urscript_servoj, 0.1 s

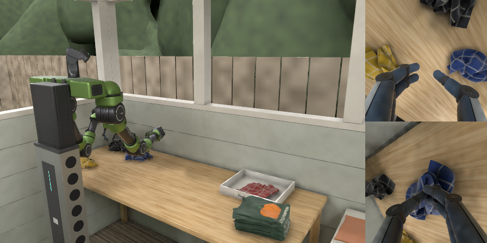R joints -18 36 60 63 -67 107, 678 130 878, 8 46 -88, -15 -87 -47, 0, tips 0 -7 147, 12 3 148, -12 4 148. L joints 26 17 117 41 -112 133, 508 350 962, 0 0 -100, 71 -70 0, 26, tips 0 22 145, 12 -21 147, -12 -21 147. Torso joints 578. Base. Camera -909 -1473 1659, 76 60 -25, 61 -79 -2
servoj([-0.3152, 0.6343, 1.0511, 1.0994, -1.1712, 1.8721]) # right
rq_move(255) # right
set_thumb([0.000, -0.007, 0.147]) # right
set_index([0.012, 0.003, 0.148]) # right
set_middle([-0.012, 0.004, 0.148]) # right
servoj([0.4457, 0.2971, 2.0496, 0.7178, -1.9610, 2.3291]) # left
rq_move(202) # left
set_thumb([0.000, 0.022, 0.145]) # left
set_index([0.012, -0.021, 0.147]) # left
set_middle([-0.012, -0.021, 0.147]) # left
set_torso([0.578])
set_base([0.000, 0.000, 0.0000])

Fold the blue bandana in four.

servoj([-0.3145, 0.6329, 1.0518, 1.0997, -1.1722, 1.8718]) # right
set_thumb([0.000, 0.005, 0.141]) # right
set_index([0.012, -0.007, 0.143]) # right
set_middle([-0.012, -0.007, 0.143]) # right
set_thumb([0.000, 0.022, 0.146]) # left
set_base([0.000, 0.000, 0.0001])
